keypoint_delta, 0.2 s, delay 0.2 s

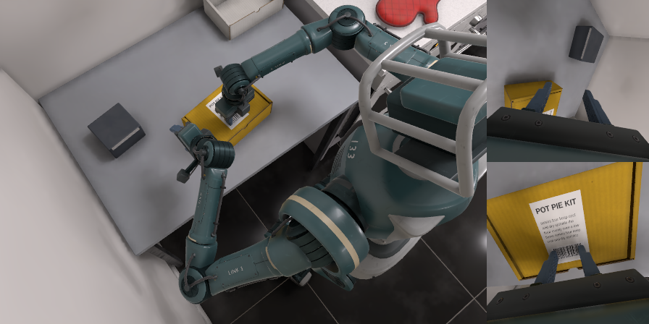R -18 1034 521, -1 100 1, 71 0 70, 40. L -159 943 407, -51 71 49, -51 -71 49, 60. Base. Camera 1121, 1 94 34, 100 -1 0

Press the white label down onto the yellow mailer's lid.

R509440506496500492507500504 L499501500501500500501499500 B500500500
